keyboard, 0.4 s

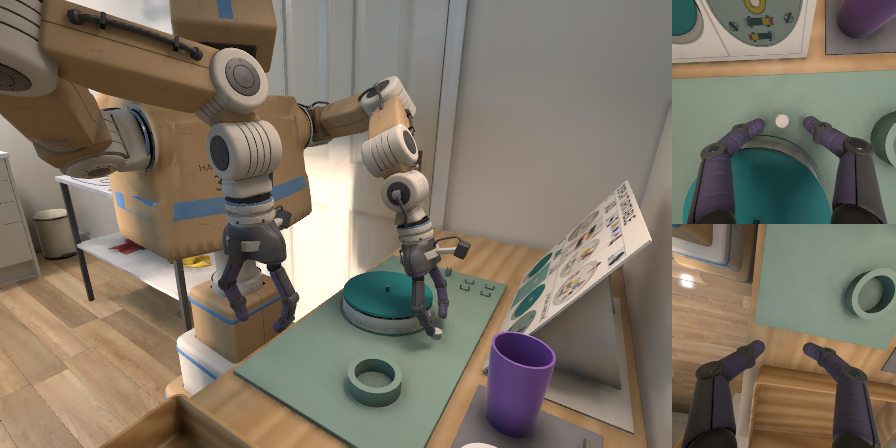R -105 288 436, 1 100 3, 90 0 -43, 45, tips 0 -31 146, 0 30 146. L 181 362 548, 26 95 -19, -57 0 -82, 44, tips 0 31 146, 0 -30 146. Base. Camera 410, 0 32 95, 100 -1 0

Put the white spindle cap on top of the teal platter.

L> d1 f16 w2 x10 thumb 0 -6 0 index 0 5 0
